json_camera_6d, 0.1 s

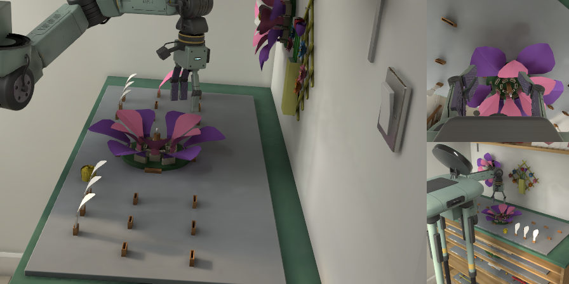R -67 -103 1685, -9 92 38, 45 37 -81, 81. Base. Camera 695, 8 -92 -39
{"arm": {"position": [-0.067, -0.103, 1.685], "rotation": [0.887, -0.099, 0.450, 0.452, 0.374, -0.810], "gripper": 0.081}, "base": [0.000, 0.000, 0.000]}

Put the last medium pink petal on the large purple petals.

{"arm": {"position": [-0.075, -0.127, 1.742], "rotation": [0.917, -0.063, 0.393, 0.386, 0.385, -0.838], "gripper": 0.083}, "base": [0.000, 0.000, 0.000]}
